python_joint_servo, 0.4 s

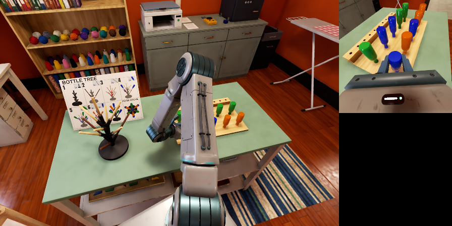R joints 33 56 28 127 65 -80 -12, 456 -238 83, 19 -84 -50, -98 -22 1, 33. Torso joints 554. Base. Head -28 46. Camera -22 112 789, 62 -33 -71, -47 -88 0
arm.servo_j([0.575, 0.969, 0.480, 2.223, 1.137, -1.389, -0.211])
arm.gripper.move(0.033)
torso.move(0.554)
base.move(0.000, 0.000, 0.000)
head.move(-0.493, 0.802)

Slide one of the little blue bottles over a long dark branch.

arm.servo_j([0.586, 0.865, 0.506, 2.257, 1.191, -1.356, -0.264])
arm.gripper.move(0.023)
